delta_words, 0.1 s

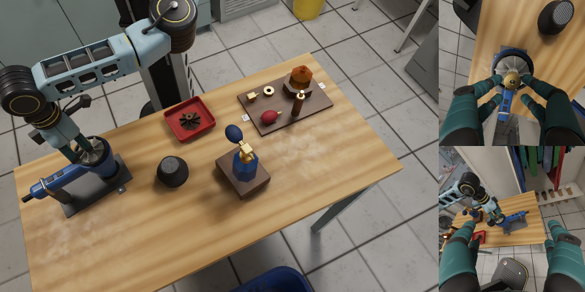R -605 413 459, 52 60 -61, -86 34 -39, 112, tips 19 -66 131, 19 66 131, -19 66 131, -19 -66 131. L -361 634 330, 0 100 0, 70 0 -71, 30, tips 19 23 131, 19 -23 131, -19 -23 131, -19 23 131. Base. Camera 824, -3 89 46, 100 4 0

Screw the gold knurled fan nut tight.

R right 0 tipaway 0 L right 11 down 1 near 6 ccw 37 close 1i500500500r500499500 B500500500
